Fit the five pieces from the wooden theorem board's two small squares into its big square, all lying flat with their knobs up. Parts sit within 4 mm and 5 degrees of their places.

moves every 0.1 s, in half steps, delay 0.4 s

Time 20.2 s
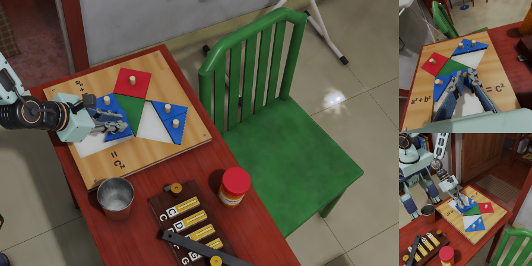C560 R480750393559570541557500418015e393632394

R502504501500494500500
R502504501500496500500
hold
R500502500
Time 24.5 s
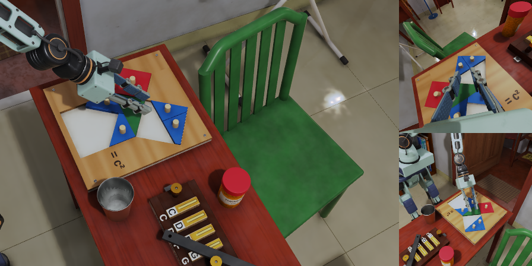C560 R496744408569572506509499400031e385633397

R513512505501506496500
R508510501501502498500
R504506500
hold
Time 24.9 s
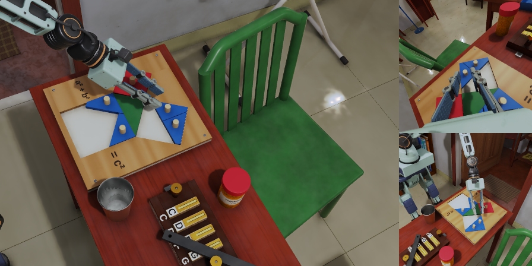C560 R503746412572568492490499401031e384644404

hold
hold
R506510500
R513520501
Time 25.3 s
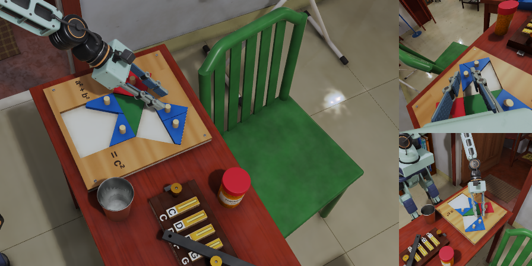C560 R504748413573568491488500401031e385646405

R518528499
R520530497
R515524500
R509516499
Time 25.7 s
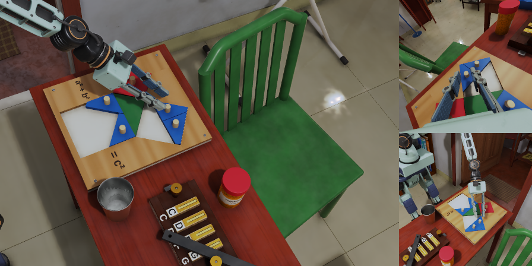C560 R506750413573568491488500401031e386648406

R504508500
hold
hold
R499498502500500500469
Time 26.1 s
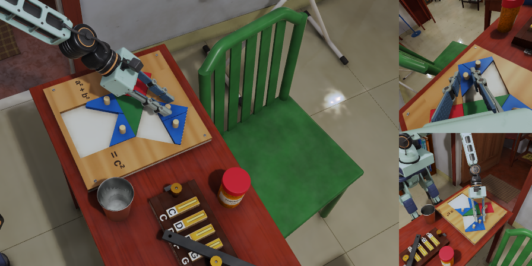C560 R509755412573568491488500401031e390652407

hold
R500500500
hold
hold
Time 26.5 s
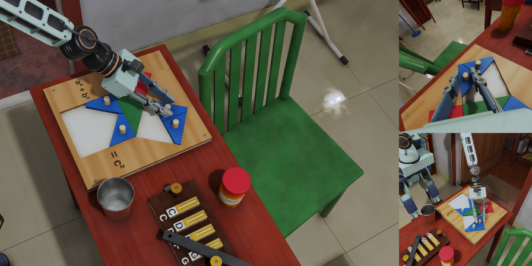C560 R509755412573568491488500401030e390653407

hold
hold
hold
R500488500
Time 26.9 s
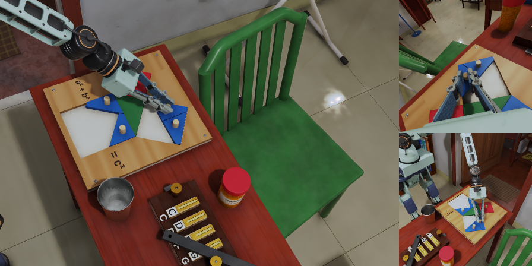C560 R509755412573568491488500401014e390653407

R496476499
R484472491
R469476481
R452476470
R438474462
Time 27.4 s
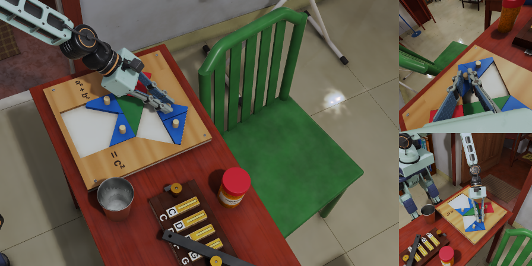C560 R509753412573568491488500401014e389650406

R425480455
R417488449
R410494444
R405500442
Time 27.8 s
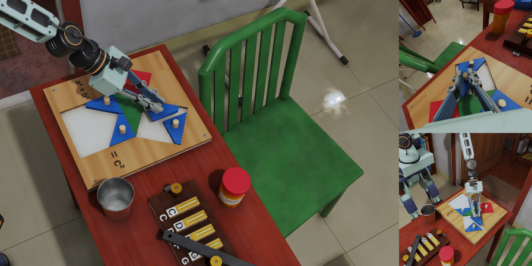C560 R499747406573568492489500401014e380644405

R405502442
R410506444
R424516452
R438524462
